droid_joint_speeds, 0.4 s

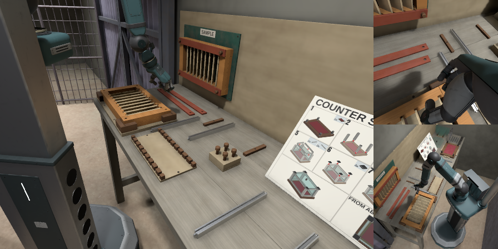R joints 60 47 125 -17 56, 319 -378 129, 46 21 -86, -25 -90 -35, 28, tips 16 17 107, 16 76 107, 6 44 74. Torso joints 870. Base. Camera -636 -565 482, 87 5 -49, 8 -100 3

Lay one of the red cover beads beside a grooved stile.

[-0.18, 0.17, -0.35, 0.02, -0.52, 0.69, 0.000, 0.000, 0.000, 0.000, 0.000, 0.000, 0.000, 0.000, 0.000, 0.000, 0.000, 0.000, 0.000]
